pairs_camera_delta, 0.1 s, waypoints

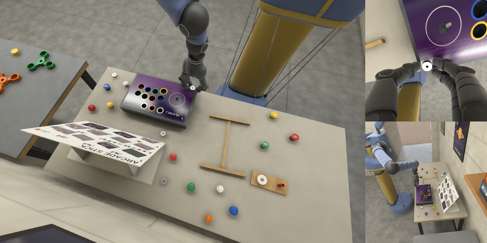R 51 -170 811, 1 39 92, -82 -52 23, 27, tips 0 -25 176, 15 24 178, -15 24 178. Base. Camera 765, -1 -40 -92

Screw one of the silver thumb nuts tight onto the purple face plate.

position x=+0 y=-2 z=+1 rotation rx=-0.3 ry=-13.3 rz=-31.7 grip=+1 thumb thumb_x=+0 thumb_y=+1 thumb_z=+0 index index_x=+0 index_y=+0 index_z=+0 middle middle_x=+0 middle_y=+0 middle_z=+0 | base forward=+0 left=+0 turn_left=+0.0
